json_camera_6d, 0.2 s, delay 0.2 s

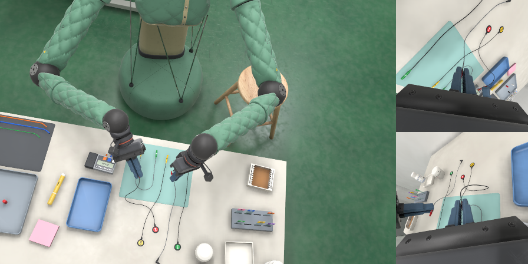R -215 152 1404, 33 90 27, -94 29 16, 5. L -85 166 1422, -51 57 65, -69 18 -70, 5. Camera 1465, 15 -40 -90
{"right": {"position": [-0.215, 0.152, 1.404], "rotation": [-0.066, 0.310, -0.949, -0.942, 0.294, 0.161], "gripper": 0.005}, "left": {"position": [-0.085, 0.166, 1.422], "rotation": [0.511, 0.803, -0.305, -0.694, 0.177, -0.698], "gripper": 0.005}}

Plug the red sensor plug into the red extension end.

{"right": {"position": [-0.205, 0.157, 1.389], "rotation": [-0.058, 0.307, -0.950, -0.935, 0.318, 0.160], "gripper": 0.000}, "left": {"position": [-0.084, 0.167, 1.423], "rotation": [0.632, 0.775, -0.030, -0.496, 0.374, -0.783], "gripper": 0.000}}
